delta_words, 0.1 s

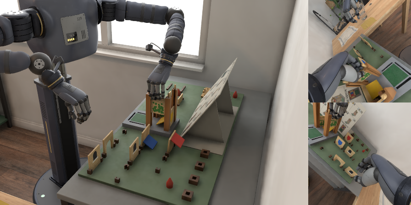R -254 570 929, 0 100 0, 98 0 -17, 17, tips 15 31 125, 21 63 125, 4 62 126, -13 63 121, -28 65 109. L 11 596 1144, -1 100 1, 53 0 85, 1, tips 15 -37 124, 20 -54 126, 4 -53 125, -13 -50 122, -28 -50 109. Base. Camera 784, 1 48 88, 100 -2 0

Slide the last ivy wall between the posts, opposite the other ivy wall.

R right 0 open 1t500500500i500500500m500500500r500499500l500500500 L down 28 tipaway 0 close 1t500486495i500510497m500502499r501503499l500500500
